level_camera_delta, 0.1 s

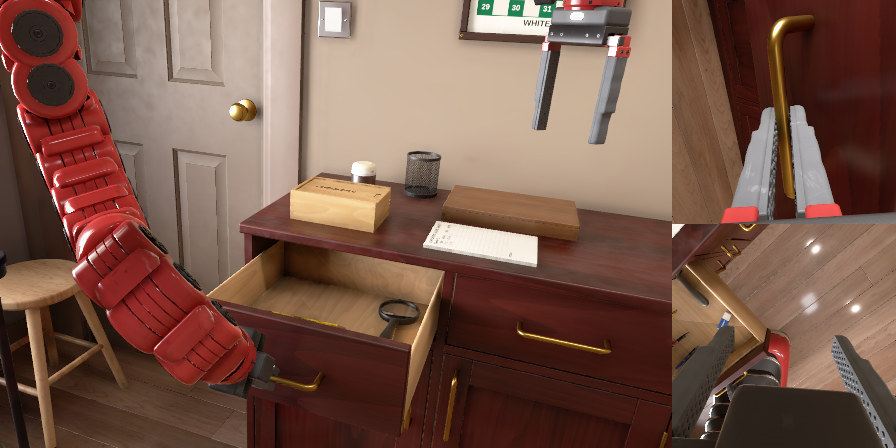R 294 104 662, 0 100 0, 42 0 -91, 80. L -75 481 643, 25 70 67, 23 -72 66, 10. Camera 542, 2 35 94, 100 -5 0

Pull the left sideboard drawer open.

R500500500500500500500 L493503481499501501490
